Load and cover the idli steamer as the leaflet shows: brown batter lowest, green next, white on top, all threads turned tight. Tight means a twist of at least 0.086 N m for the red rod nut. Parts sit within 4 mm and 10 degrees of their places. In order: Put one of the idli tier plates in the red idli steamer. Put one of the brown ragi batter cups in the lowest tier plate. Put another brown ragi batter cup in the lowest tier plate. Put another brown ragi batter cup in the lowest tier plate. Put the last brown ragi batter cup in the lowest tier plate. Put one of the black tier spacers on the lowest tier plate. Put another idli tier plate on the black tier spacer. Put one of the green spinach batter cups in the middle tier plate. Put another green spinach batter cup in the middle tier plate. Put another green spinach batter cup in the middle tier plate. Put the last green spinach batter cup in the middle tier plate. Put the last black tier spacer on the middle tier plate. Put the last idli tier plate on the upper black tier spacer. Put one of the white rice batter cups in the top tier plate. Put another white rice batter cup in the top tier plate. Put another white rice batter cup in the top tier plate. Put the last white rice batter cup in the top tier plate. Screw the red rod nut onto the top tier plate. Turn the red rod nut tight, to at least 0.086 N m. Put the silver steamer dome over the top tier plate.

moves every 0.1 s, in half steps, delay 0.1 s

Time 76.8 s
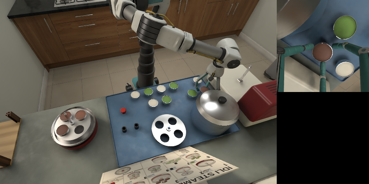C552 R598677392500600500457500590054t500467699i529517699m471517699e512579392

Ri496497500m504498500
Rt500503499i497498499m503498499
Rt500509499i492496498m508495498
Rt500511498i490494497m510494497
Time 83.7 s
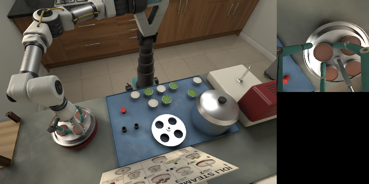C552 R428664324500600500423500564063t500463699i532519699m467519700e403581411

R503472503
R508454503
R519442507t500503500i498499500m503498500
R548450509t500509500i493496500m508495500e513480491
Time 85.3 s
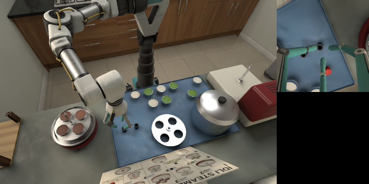C552 R478666330500600500423500564036t500475700i521512699m479512700e421577398

R510512505
hold
hold
hold
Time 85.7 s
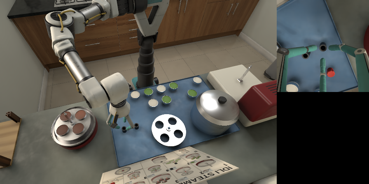C552 R480668330500600500423500564036t500475700i521512699m479512700e422578397

R501506504
R501518504
R501536504
R500548503t500503500i498499500m502499500
R500548503t500505499i496497499m505497499
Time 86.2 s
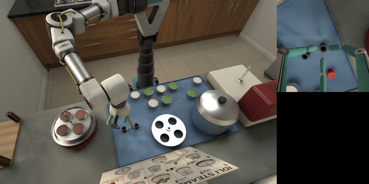C552 R480671330501600500423500564036t500475700i521512699m479512700e422580396

R500538503t500502500i499499500m502499500
R501524504
hold
hold
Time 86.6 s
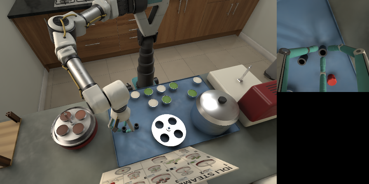C552 R480678331500600500423500564030t500478700i519511699m482511699e423582396

R501498502t500503500i498499500m502499500
Rt500505500i496498500m504498500
Rt500506500
Rt500505500i496498500m504498500
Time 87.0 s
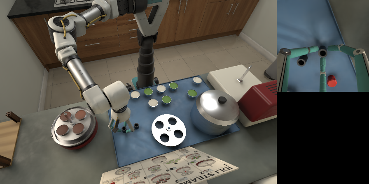C552 R480679330500600500423500564026t500481700i517510699m483510699e423583396

Rt500506500i496498500m504498500
Rt500501500i500499500m500499500
Rt500504498i495497498m505497498
Rt500508497i490494496m511493496
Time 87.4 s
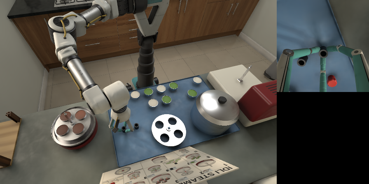C552 R480679330501600500423500564021t500485700i515509700m485509700e423583396

Rt500509497
hold
hold
R501486504
R501470504i490495497m511493496
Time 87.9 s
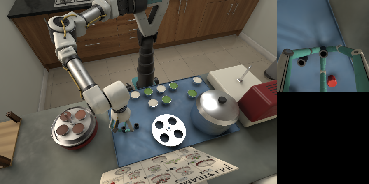C552 R480679330500600500423500564018t500486699i514508699m486508699e423583396

R500446503
R494422502e492470507
R481400503
R464386505
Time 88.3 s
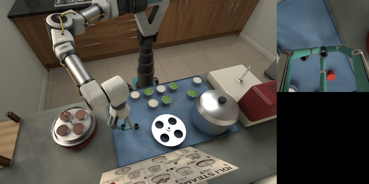C552 R480670330501600500423501564018t500486699i514508699m486508699e422580397

R441384506501500502500
R423390506
R405402506
R393414506
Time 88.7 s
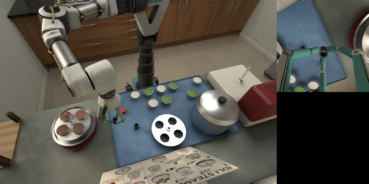C552 R470653331500600500423500564018t500486699i514508699m486508699e416574401

R385424508
R379432508
R376438507
R375442509
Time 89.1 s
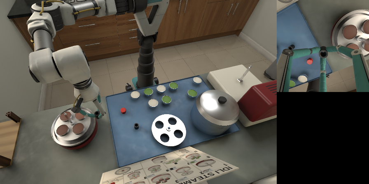C552 R452641331500600500423500564018t500486699i514508699m486508699e408573408

R373446507i490496497
R375450509
R382462508
R397474507
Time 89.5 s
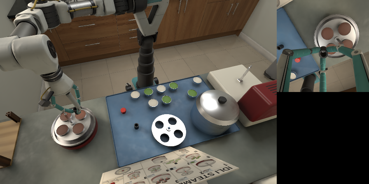C552 R432633332500600500423500564018t500486699i514509699m486508699e401574414

R424492508
R451504505
R476508505
R490506504
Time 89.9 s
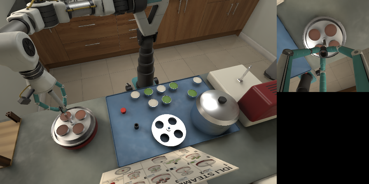C552 R420632333500600500423500564018t500486699i514509699m486508699e398575418

hold
hold
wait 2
R501500502
R503504500
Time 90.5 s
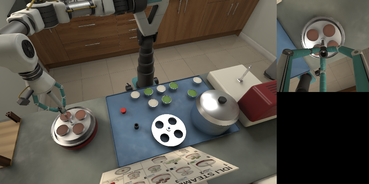C552 R419633333500600500423500564018t500486699i514509699m486508699e397575419

R503508500
R503508503e503498497
R503510503t500507498m512494496e502500499
R501508504e500498503
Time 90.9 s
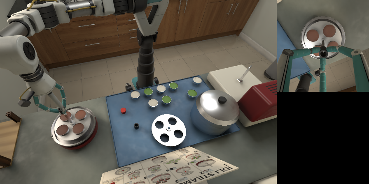C552 R419635332500600501423499564018t500486699i514509699m486508699e398575418

R501510504e500502500
R501510504
R503510503
R503512503
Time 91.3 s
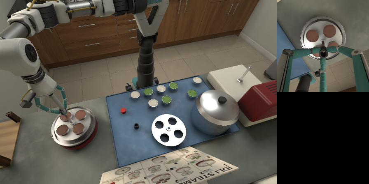C552 R419637332500600500423500564018t500486699i514509699m486509699e397575419

R503510503
R501510504
R501510504
R501510504
